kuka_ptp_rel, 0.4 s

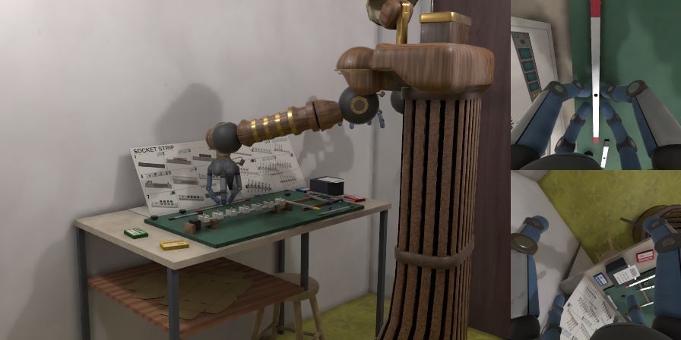R joints 102 116 -94 106 114 -79 -89, 450 -678 318, 0 0 -100, 0 100 0, 195, tips 0 -110 179, 109 0 179, 0 109 179, -109 0 179. L joints 25 75 -89 82 75 -88 91, 749 54 44, 0 0 -100, -83 -55 0, 29, tips 0 24 179, 24 0 179, 0 -24 179, -25 0 179. Torso joints 342. Base. Camera -612 1918 573, 53 -83 -17, -84 -54 0

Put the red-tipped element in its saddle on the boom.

L: PTP_REL {A1 -0.12, A2 -0.68, A3 -0.28, A4 -0.49, A5 -0.61, A6 0.49, A7 -0.25}
L: GRIP(17.4)
L: SET_thumb({thumb_x 0.0, thumb_y -6.6, thumb_z -1.2})
L: SET_index({index_x -7.3, index_y 0.0, index_z -1.4})
L: SET_middle({middle_x 0.0, middle_y 7.3, middle_z -1.7})
L: SET_ring({ring_x 7.8, ring_y 0.0, ring_z -1.4})
